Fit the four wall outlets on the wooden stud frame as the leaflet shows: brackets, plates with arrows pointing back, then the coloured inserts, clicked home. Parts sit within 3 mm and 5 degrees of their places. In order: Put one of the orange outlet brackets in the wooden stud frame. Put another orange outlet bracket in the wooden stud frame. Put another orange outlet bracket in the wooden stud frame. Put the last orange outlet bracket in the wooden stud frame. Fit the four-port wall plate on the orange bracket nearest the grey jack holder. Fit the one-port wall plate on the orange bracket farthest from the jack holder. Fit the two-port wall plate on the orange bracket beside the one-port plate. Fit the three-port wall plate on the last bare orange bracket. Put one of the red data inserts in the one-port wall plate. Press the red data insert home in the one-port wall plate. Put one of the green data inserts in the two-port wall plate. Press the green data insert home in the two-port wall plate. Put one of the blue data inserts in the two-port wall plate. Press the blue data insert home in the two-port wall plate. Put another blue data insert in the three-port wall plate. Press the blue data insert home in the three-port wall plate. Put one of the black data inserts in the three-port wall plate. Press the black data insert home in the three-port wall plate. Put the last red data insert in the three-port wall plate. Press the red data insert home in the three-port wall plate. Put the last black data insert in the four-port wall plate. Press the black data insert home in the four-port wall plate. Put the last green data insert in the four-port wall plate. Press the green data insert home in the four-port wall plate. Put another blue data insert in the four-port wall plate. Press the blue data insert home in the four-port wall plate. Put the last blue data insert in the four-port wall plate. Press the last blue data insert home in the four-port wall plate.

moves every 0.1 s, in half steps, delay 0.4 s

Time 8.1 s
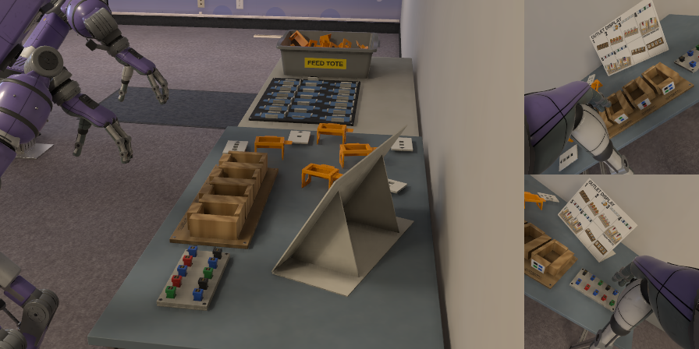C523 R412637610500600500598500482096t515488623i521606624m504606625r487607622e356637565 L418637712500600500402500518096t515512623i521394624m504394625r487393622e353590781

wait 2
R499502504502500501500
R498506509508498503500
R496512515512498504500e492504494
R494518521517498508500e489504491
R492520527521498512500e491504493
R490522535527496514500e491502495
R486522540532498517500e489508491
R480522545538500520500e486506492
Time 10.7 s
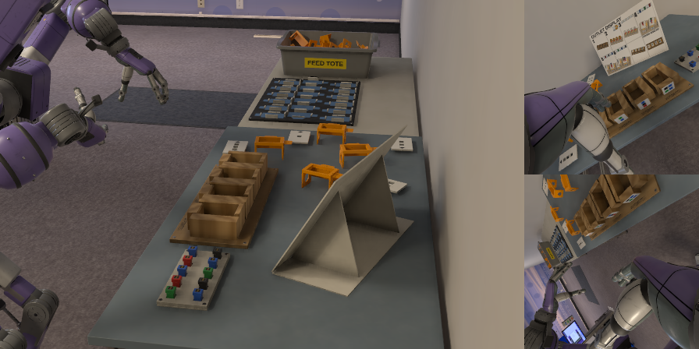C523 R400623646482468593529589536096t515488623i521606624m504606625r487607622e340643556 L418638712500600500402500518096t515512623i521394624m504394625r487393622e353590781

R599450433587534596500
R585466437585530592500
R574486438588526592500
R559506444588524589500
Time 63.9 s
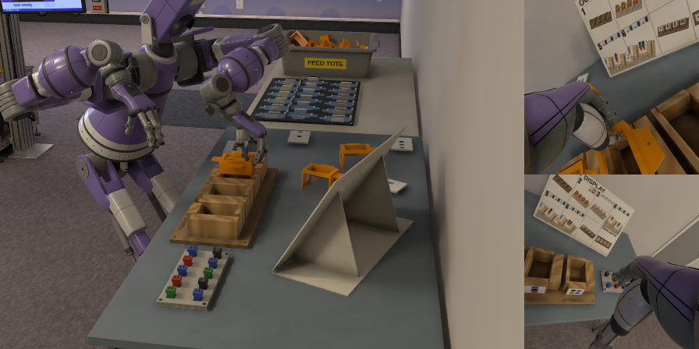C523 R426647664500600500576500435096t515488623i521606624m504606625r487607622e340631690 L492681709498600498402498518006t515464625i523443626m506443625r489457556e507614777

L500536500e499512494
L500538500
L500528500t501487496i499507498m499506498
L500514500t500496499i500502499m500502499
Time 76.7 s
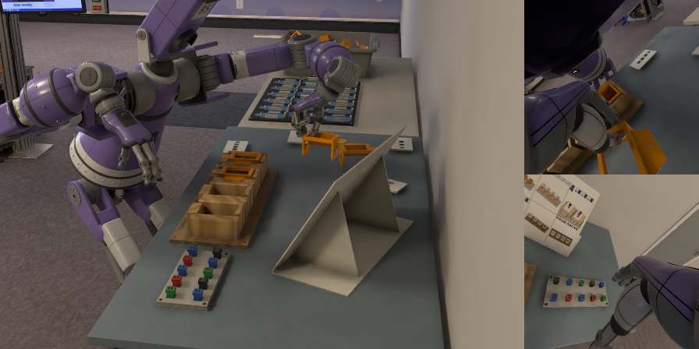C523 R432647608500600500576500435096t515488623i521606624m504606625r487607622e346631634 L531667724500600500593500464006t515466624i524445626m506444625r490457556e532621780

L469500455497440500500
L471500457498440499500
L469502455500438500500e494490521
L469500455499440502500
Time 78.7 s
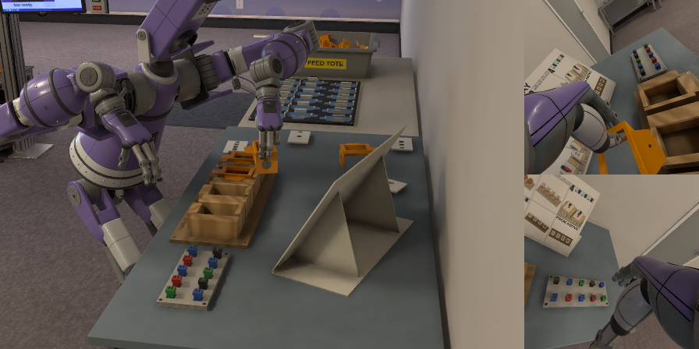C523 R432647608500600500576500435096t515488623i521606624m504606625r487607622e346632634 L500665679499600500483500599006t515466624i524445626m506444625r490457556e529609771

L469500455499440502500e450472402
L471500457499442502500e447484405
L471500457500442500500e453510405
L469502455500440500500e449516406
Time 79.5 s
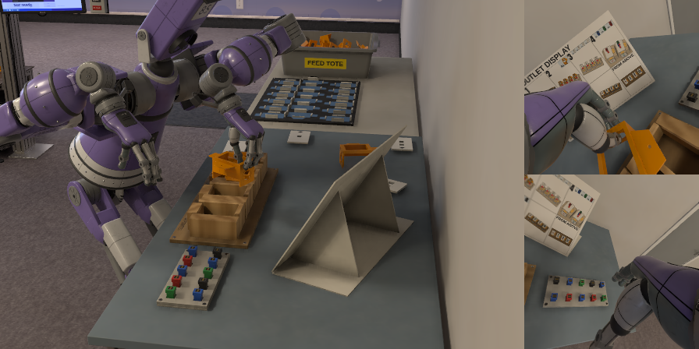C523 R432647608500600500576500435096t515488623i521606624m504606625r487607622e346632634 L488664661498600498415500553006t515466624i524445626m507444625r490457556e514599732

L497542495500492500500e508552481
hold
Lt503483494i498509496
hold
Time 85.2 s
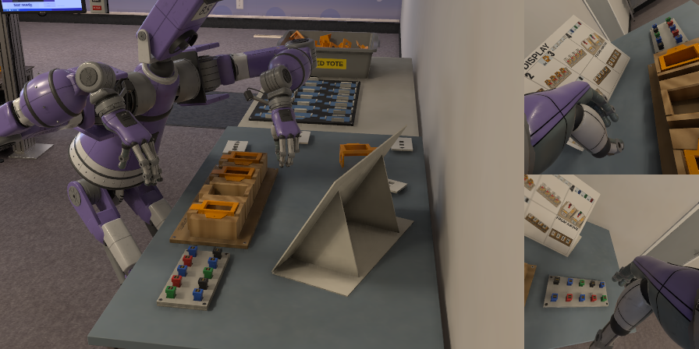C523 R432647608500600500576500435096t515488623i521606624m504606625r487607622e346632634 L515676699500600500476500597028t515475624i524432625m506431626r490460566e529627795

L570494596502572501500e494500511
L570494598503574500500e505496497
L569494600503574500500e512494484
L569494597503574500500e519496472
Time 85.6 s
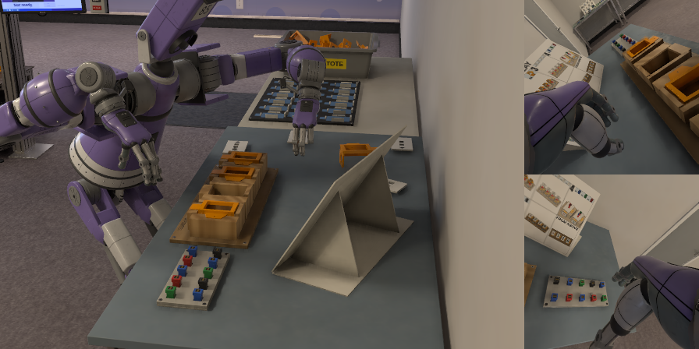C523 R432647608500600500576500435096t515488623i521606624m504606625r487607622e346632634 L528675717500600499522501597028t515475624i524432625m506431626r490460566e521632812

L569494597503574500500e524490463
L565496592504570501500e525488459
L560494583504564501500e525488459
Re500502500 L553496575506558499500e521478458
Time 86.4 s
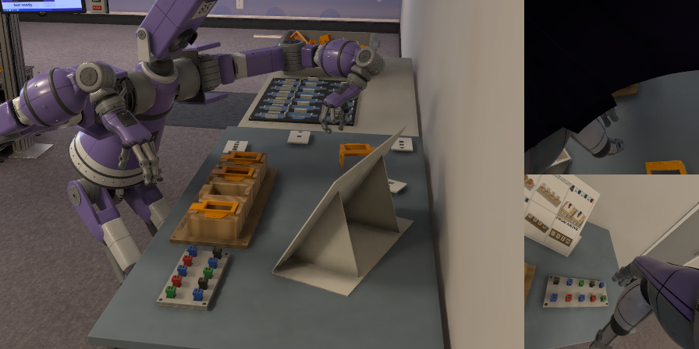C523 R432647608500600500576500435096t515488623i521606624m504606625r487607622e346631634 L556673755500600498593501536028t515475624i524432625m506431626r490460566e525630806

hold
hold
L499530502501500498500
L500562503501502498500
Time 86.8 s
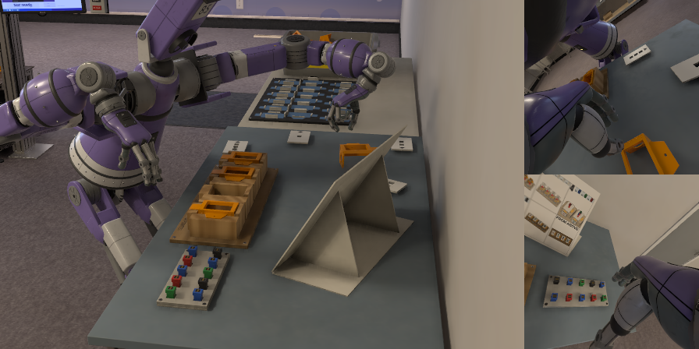C523 R432647608500600500576500435096t515488623i521606624m504606625r487607622e346632634 L563677766499600499600501509028t515475624i524432625m506431626r490460566e527626801

L499574504
L502566501
L500550500
L500534500
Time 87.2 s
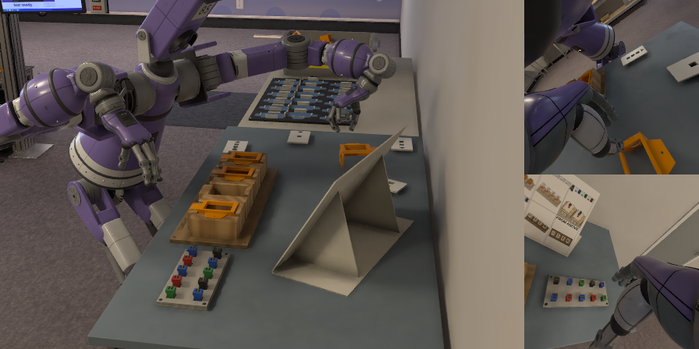C523 R432647608500600500576500435096t515488623i521606624m504606625r487607622e346632634 L563679766500600500600500507028t515475624i524432625m506431626r490460566e527627801

L500516500
hold
hold
Lt500497500i500502500m500503500
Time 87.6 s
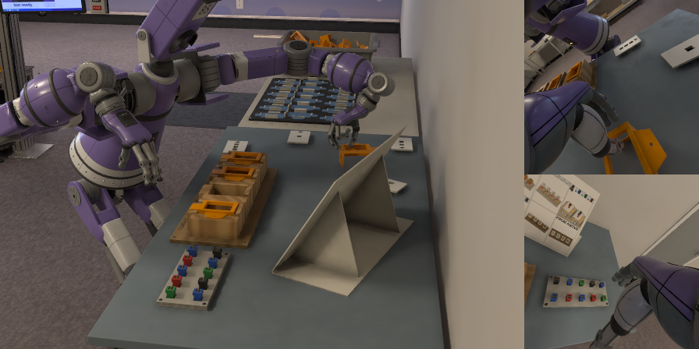C523 R432647608500600500576500435096t515488623i521606624m504606625r487607622e346632634 L563692767500600500600500507028t515475624i524432625m506431626r490460566e528631800

Lt500495500i500504500m500506500
Lt500495500i500504500
Lt500495500i500504500m500506500
Lt500496500i500504500m500506500
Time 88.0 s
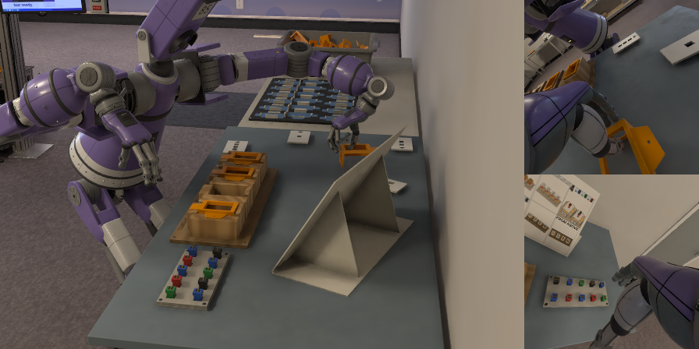C523 R432647608500600500576500435096t515488623i521606624m504606625r487607622e346632634 L563694767500600500600500507028t515475624i524432625m506431626r490460566e528632800

Lt500496500i500504500m500506500
Lt500495500i500505500m500506499
Lt500495500i500505500m500506499
Lt500500499i500505500m500501499
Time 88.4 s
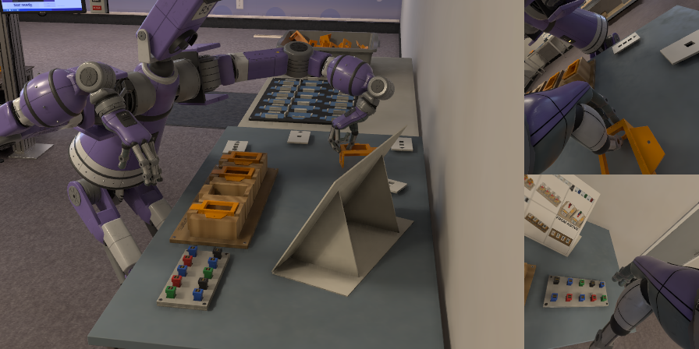C523 R432647608500600500576500435096t515488623i521606624m504606625r487607622e346632634 L563694767500600500600500507016t515469625i524436625m506439626r490460566e528632800

Li500505500
Lt500491497i499502499m500504498r500500499
Lt501483496i499503498m500507498r500500497
Lt502478493i498505497m500509496
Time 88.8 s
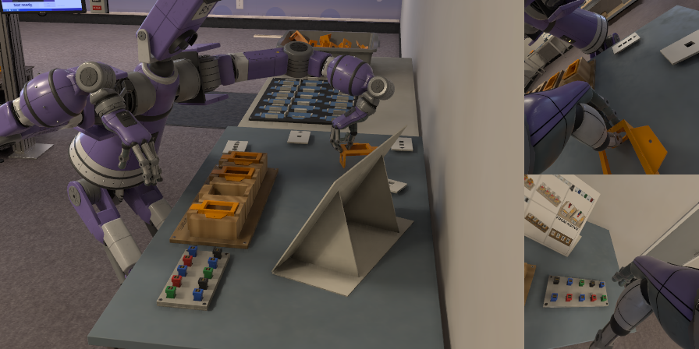C523 R432647608500600500576500435096t515488623i521606624m504606625r487607622e346632634 L563694767500600500600500507008t515466625i524442626m506443626r490460566e528632800

L500490500t502481494i498508497r500500497
L500476500m499510495r500500497e498486503
L500454500t501483494e499482504
L500444500r500500497e495480503
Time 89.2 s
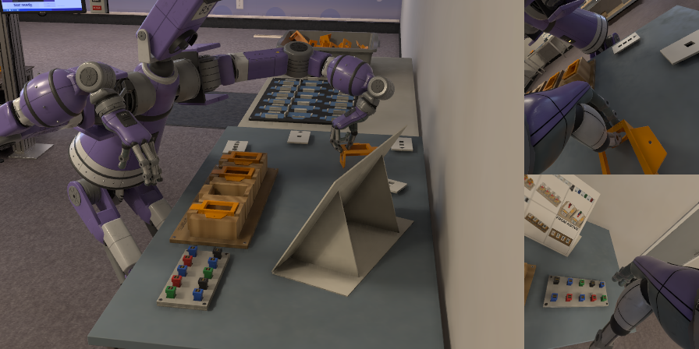C523 R432647608500600500576500435096t515488623i521606624m504606625r487607622e346632634 L563694767500600500600500507006t515464624i524442625m506443626r490460564e528632800

L499460502
Lr500499497
hold
L501500498
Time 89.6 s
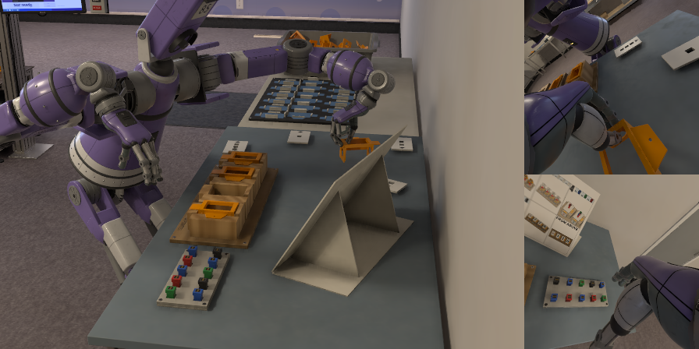C523 R432647608500600500576500435096t515488623i521606624m504606625r487607622e346631634 L564688767500600500600500507006t516464624i523442625m506444625r490460561e528630800

L501494498i499508497r500499498
L500466500
L498434499e494470501
L490416490500492500500e493458502
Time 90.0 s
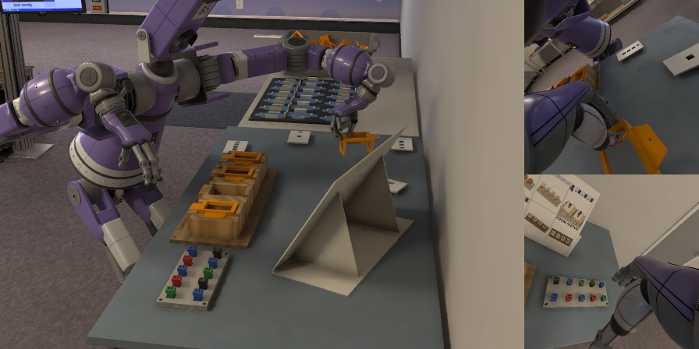C523 R432647608500600500576500435096t515488623i521606624m504606625r487607622e346632634 L563684767500600500600500507006t516464624i523442625m506444625r490459558e527628801

L482420478500480500500e488458509
L465440460500464500500e487482523
L452464447500450500500e482506539
L446486440500442500500e483528545
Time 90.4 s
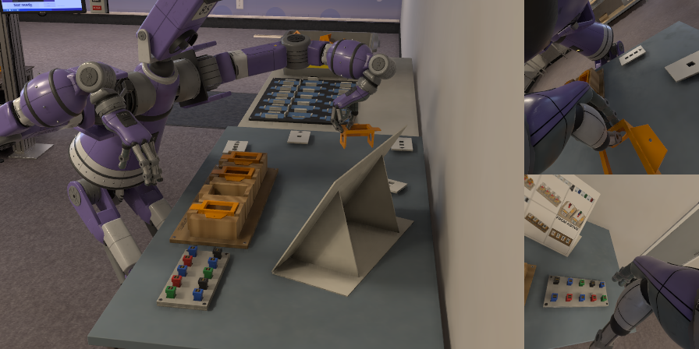C523 R432647608500600500576500435096t515488623i521606624m504606625r487607622e346632634 L563676767500600500600500507006t516464624i524443625m506444625r490458556e527626801

L444494438499438502500e479530547
L444500438499440502500e478532544
L445500437497440500500
L445502437497440500500
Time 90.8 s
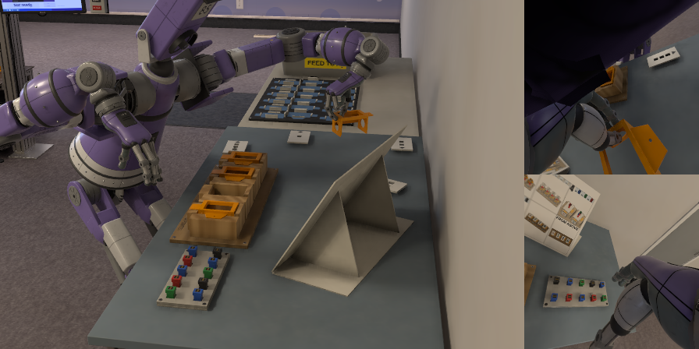C523 R432647608500600500576500435096t515488623i521606624m504606625r487607622e346632634 L556665758501600501594499534006t516464624i524443625m506444625r490458556e524622805

L444500436497440500500
L444500438497440500500
L443500437497438500500
L444502436497438500500
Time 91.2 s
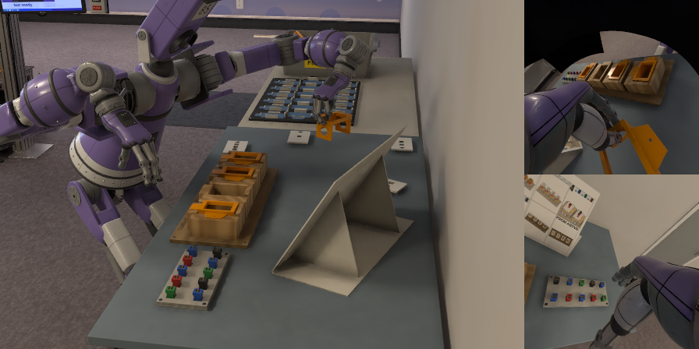C523 R432647608500600500576500435096t515488623i521606624m504606625r487607622e346632634 L544665745501600501572499570006t516464624i524443625m506444625r490458556e520627814

L445502437497440500500
L445500437500442500500
L444500436500440500500
L445500437498442499500
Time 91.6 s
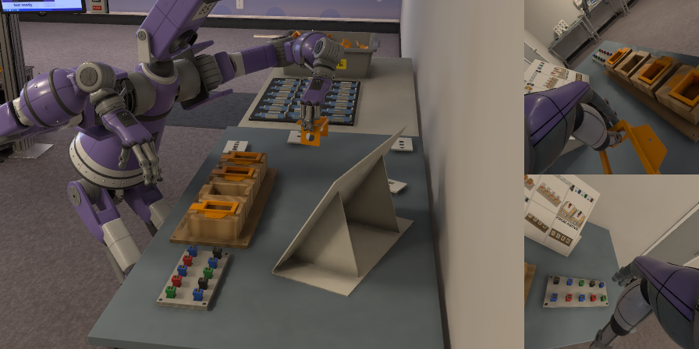C523 R432647608500600500576500435096t515488623i521606624m504606625r487607622e346632634 L533665732500600501537499593006t516464624i524443625m506444625r490458556e516630819

L444500436497440500500
L444500436497440500500e541466428
L442500434500438500500
L444500436500440500500
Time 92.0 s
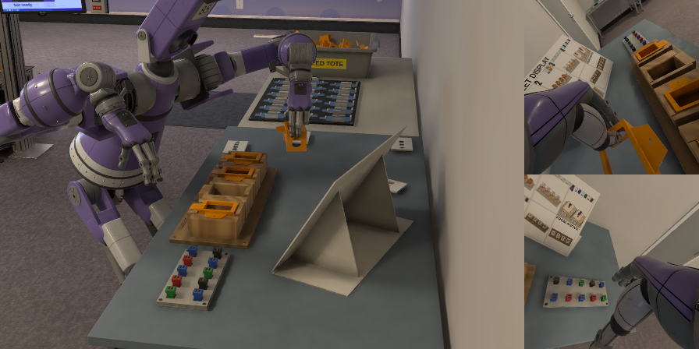C523 R432647608500600500576500435096t515488623i521606624m504606625r487607622e346632634 L522665720500600502496498600006t516464624i524443625m506444625r490458556e518629817

L445500437499440502500
L445500437499440502500
L444500436500440500500
L444500436500438500500t500483494r500499500e478440330
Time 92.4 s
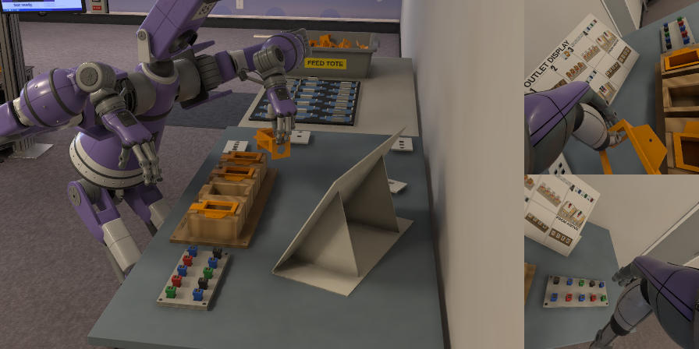C523 R432647608500600500576500435096t515488623i521606624m504606625r487607622e346632634 L510665707500600502455498589006t516464624i524443625m506444625r490458556e526621802

L444502438500440500500e459448341
L444510441500442500500
L449520445500448500500e446480371
L467540461500466500500e461498411
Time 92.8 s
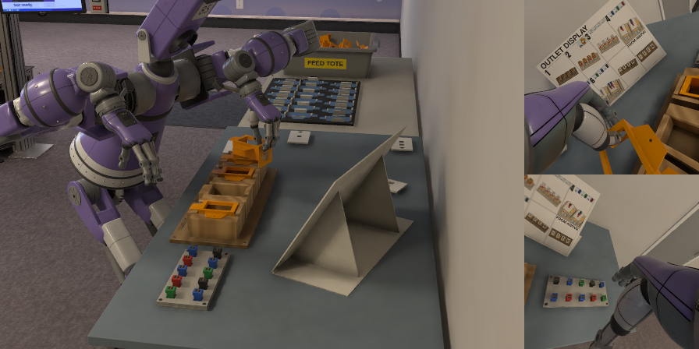C523 R432647608500600500576500435096t515488623i521606624m504606625r487607622e346632634 L499665694499600501423498563006t516464624i524443625m506444625r490458556e529609771

L485554480500484500500e482516448
L497542498e497520478
L500516500e501506496
hold
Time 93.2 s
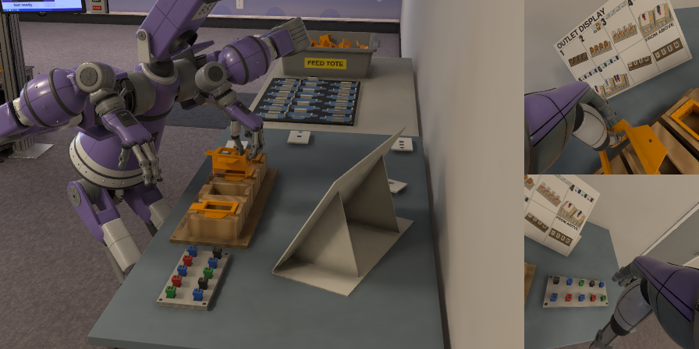C523 R432647608500600500576500435096t515488623i521606624m504606625r487607622e346632634 L488668682499600501404499529006t515464624i524443625m506444625r490457556e520602741

hold
L500506500500496503500
L500514500502494504500
L498524499
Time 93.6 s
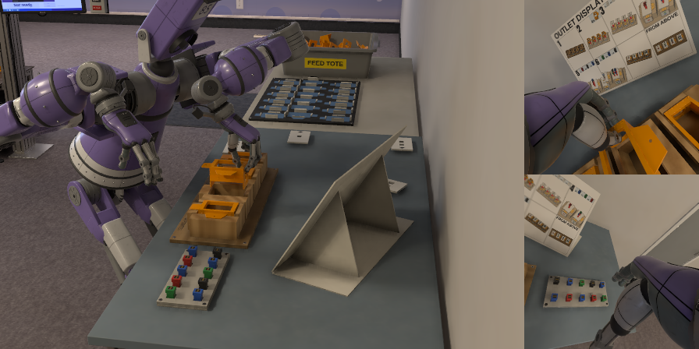C523 R432647608500600500576500435096t515488623i521606624m504606625r487607622e346631634 L487674681499600501403498526006t515464624i524443625m506444625r490457556e518604734

L498526499
L500526500
L499524502
hold
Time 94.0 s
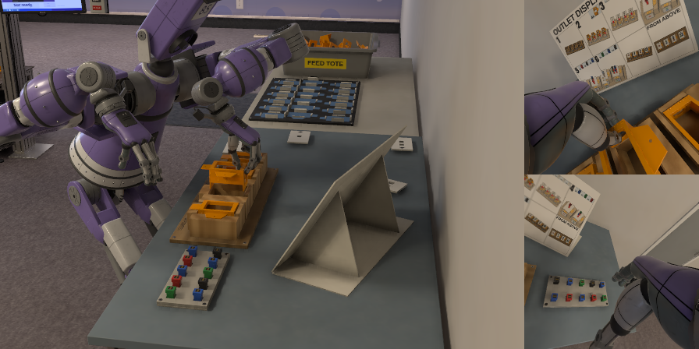C523 R432647608500600500576500435096t515488623i521606624m504606625r487607622e346632634 L487676681497600502403497523006t515464624i524443625m506444625r490457556e518605733

hold
L500500500
hold
L500504500
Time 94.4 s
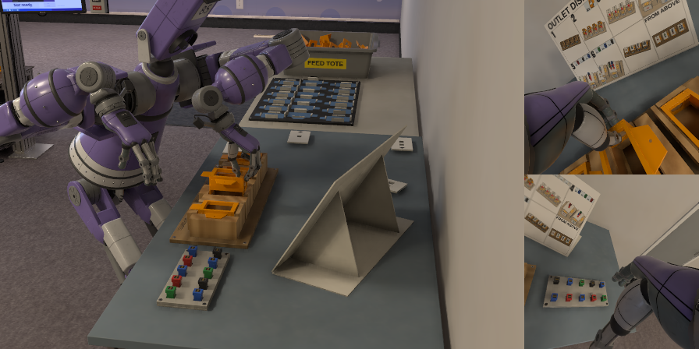C523 R432647608500600500576500435096t515488623i521606624m504606625r487607622e346632634 L487681681497600502403496523006t515464624i524443625m506444625r490457556e518608731

L500518500
L498536499
L500538500
L500528500t500487496i499506498m499507497
L500514500t500496499i500502499m500502499
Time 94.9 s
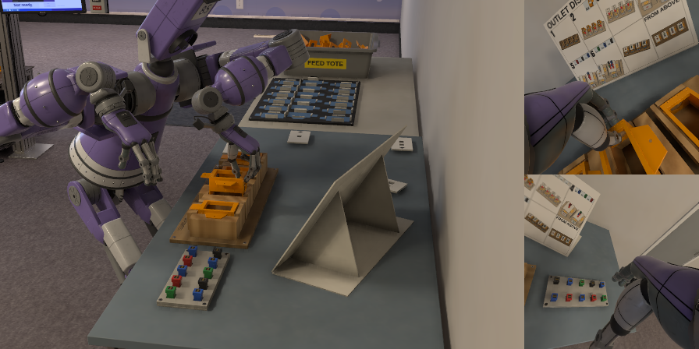C523 R432647608500600500576500435096t515488623i521606624m504606625r487607622e346632634 L487682681497600502403497523006t515464624i524443625m506444625r490457556e518608731

Lt500501500i500499500m500499500
Li500498500
Lt500501499i500497500m500497500
Lt500501499i500496500m500497500
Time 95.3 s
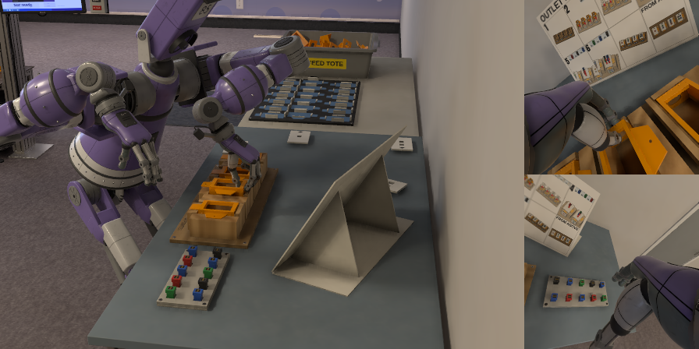C523 R432647608500600500576500435096t515488623i521606624m504606625r487607622e346632634 L487688681497600502403497523006t515465625i523443625m506444625r490457556e519613729

Lt500504500i500492501m500492501r500501501
Lt500508500i500488502m500487501r500501505
Lt500506500i501486502m500486501r500503507
Lt500503500i501487502m500488501r500502507
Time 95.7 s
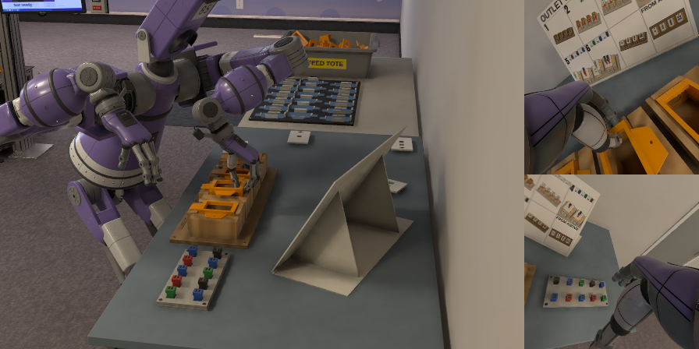C523 R432647608500600500576500435096t515488623i521606624m504606625r487607622e346632634 L487688681497600502403497523010t515467625i523442624m506443625r490457556e518613729

L502504501i501488501r500501505
Lm500499500
Li501490501m500504500
Li500502500m500505500r500500501
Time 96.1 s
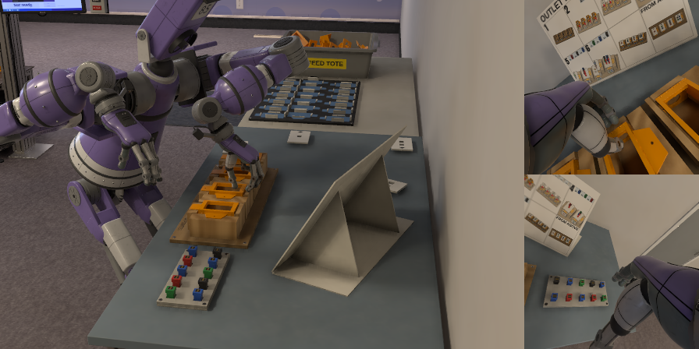C523 R431647608500600500576500435096t515488623i521606624m504606625r487607622e346632634 L486688681497600501403497523026t515474624i523435625m506431625r490459562e518613729

Li500507500m500504500
Li500508500
Lm500503500
L500498500
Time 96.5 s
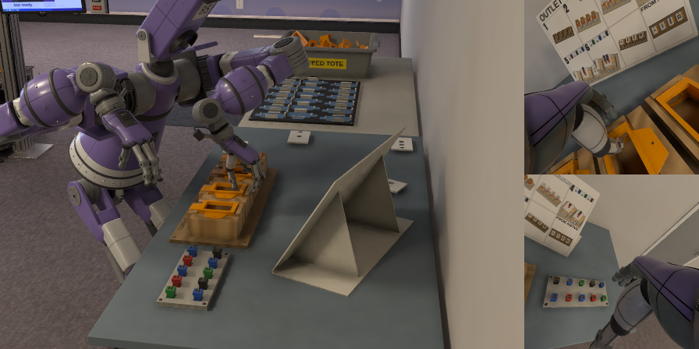C523 R432647608500600500576500435096t515488623i521606624m504606625r487607622e346632634 L487689681497600502403497523032t515474625i524424626m506429625r490460565e519613729

L500490500i500503500
L497476500i499503499m500502499e495478506
L498456499i500501500
L500446500m500500499
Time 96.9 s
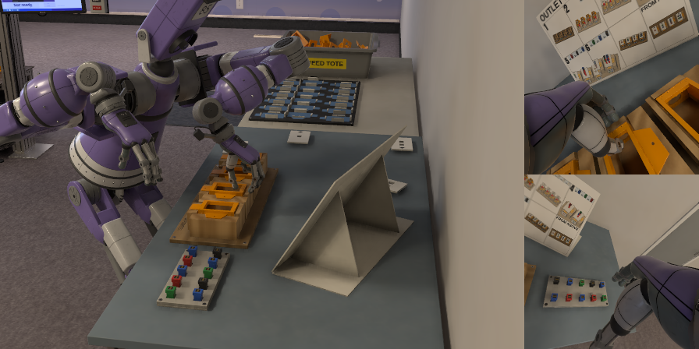C523 R432647608500600500576500435096t515488623i521606624m504606625r487607622e346632634 L487689681497600502403497523028t515474625i524431626m506432626r490460566e519613729

L502460501i500499500m500499500
L500482500
hold
hold
